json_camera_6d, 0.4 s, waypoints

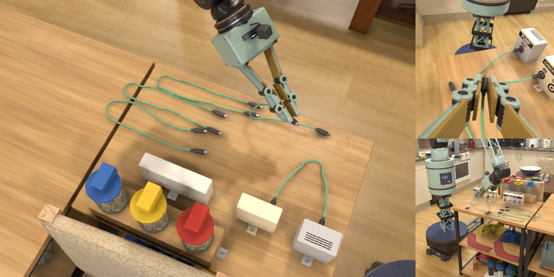R 190 -66 1032, 53 79 31, -75 61 -26, 11. Base. Camera 1795, -3 -44 -90
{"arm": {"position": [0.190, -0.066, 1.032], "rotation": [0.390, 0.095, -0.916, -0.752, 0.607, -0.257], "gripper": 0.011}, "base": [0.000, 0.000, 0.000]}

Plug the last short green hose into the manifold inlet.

{"arm": {"position": [0.115, -0.067, 1.027], "rotation": [0.176, 0.199, -0.964, -0.950, 0.290, -0.114], "gripper": 0.000}, "base": [0.000, 0.000, 0.000]}
